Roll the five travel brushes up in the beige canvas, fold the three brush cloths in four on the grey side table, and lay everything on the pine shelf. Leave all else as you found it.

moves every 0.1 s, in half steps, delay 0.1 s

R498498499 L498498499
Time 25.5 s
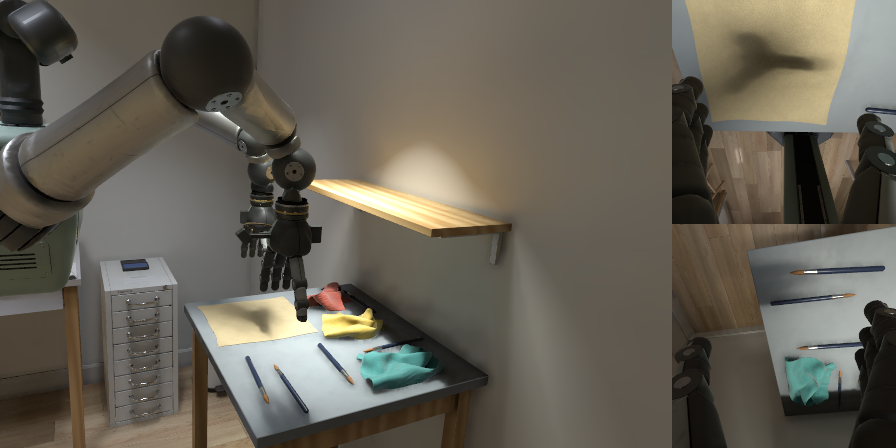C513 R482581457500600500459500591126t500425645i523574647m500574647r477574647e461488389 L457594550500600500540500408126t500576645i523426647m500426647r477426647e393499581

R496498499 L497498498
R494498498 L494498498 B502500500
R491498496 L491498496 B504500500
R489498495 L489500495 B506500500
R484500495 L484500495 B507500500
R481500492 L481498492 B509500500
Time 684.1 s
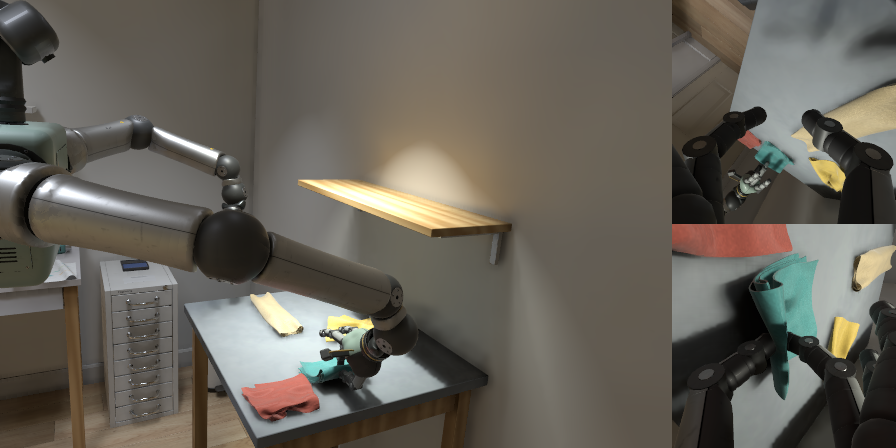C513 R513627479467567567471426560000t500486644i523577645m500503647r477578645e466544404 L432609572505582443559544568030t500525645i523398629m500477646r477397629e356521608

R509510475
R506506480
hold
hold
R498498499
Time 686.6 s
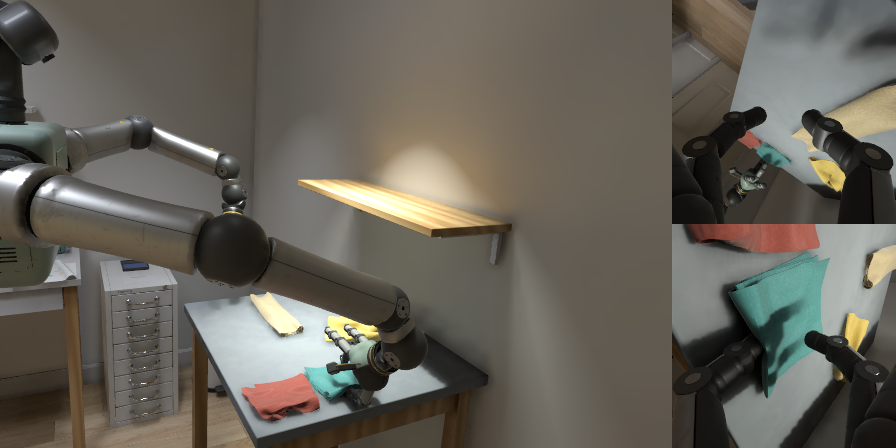C513 R515629474467567567471426560034t500474645i523603629m500526646r477602629e466546405 L432609572505582443559544568030t500525645i523398629m500477646r477397629e356521608

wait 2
Rt500499500
hold
Rt500498501
hold
R501496496
R503494488
R509492479
R512486474t500500499
R510482473
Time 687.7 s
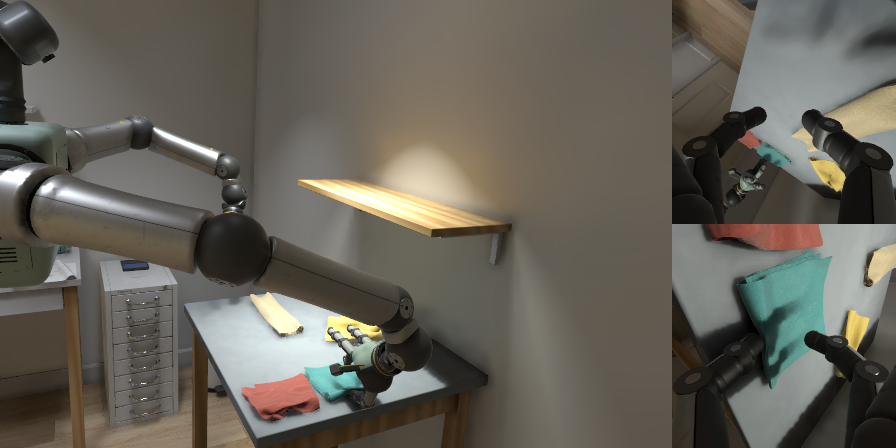C513 R517628471467567567471426560035t500472646i523603629m500526646r477602629e466545405 L432609572505582443559544568030t500525645i523398629m500477646r477397629e356521608

R510478473
R508474477498498499500
R506468480498494499500
R505466482498492499500
R503466485497492498500
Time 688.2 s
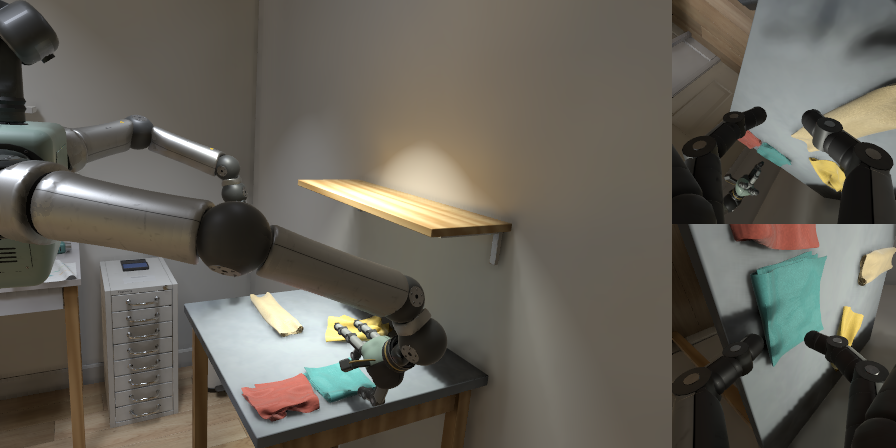C513 R520622464466568565469426560035t500473644i523603629m500526646r477602629e466541405 L432609572505582443559544568030t500525645i523398629m500477646r477397629e356521608

R499464490495490497500
R493464496495490497500
R487468501493492496500
R483470503493492496500
R483476503495494497500
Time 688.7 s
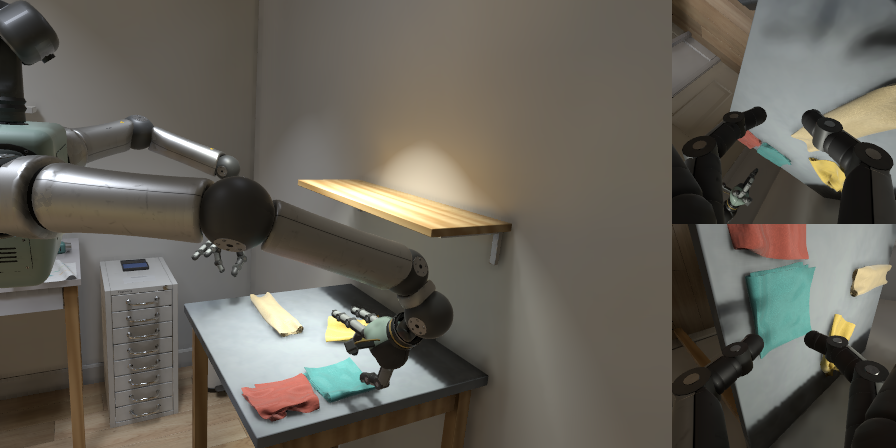C513 R520614463463571560462430561035t500473644i523603629m500526646r477602629e467533407 L432609572505582443559544568030t500525645i523398629m500477646r477397629e356521608

R483480503495494497500
R489488502
hold
hold
R497498498
hold
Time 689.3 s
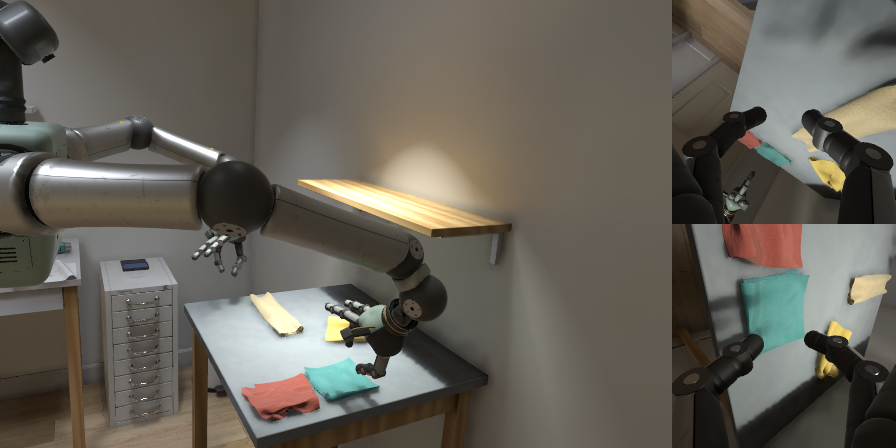C513 R517610464463574556458433561035t500473644i523603629m500526646r477602629e466528406 L432609572505582443559544568030t500525645i523398629m500477646r477397629e356521608

hold
R493498500502498497500t500503500m500497500 L501498498504508498500t500503500m500497500
R489496502503496495500t500504500m500496500 L507496497506516494500
R486494503505494492500 L514494497510522492500
R482492502506492487500t500504500m500496500 L517494497512528489500
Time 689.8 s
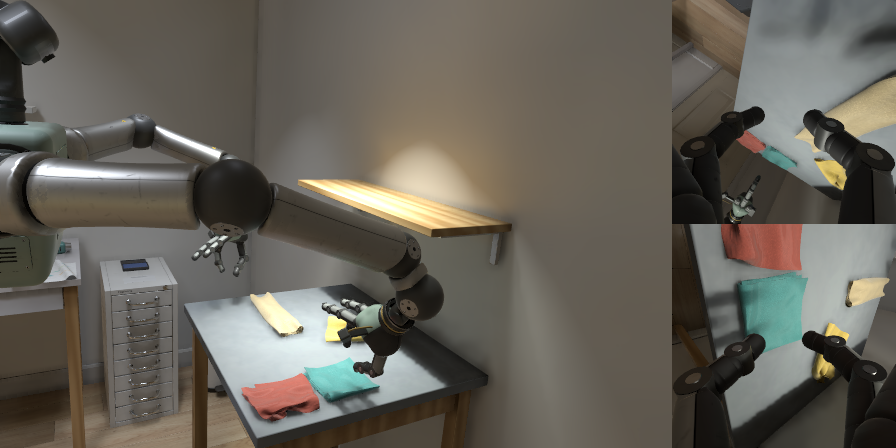C513 R516610464463574556455433559030t500475644i523603629m500523646r477602629e466527404 L434608572502584445566540564034t500527645i523398629m500475646r477397629e358520607

R479492503506492487500t500505499i500498502m500491498r500499501 L518494495513532487500
R478492505508492488500t500500501i500500501m500500501r500501500 L518496495513532487500
R480494506508492488500t500502500m500497499r500500501 L517496497514530490500e537494484
R480492506509492487500t500500501m500503501 L518496498514530490500
R480492506509492487500 L519496496512530489500
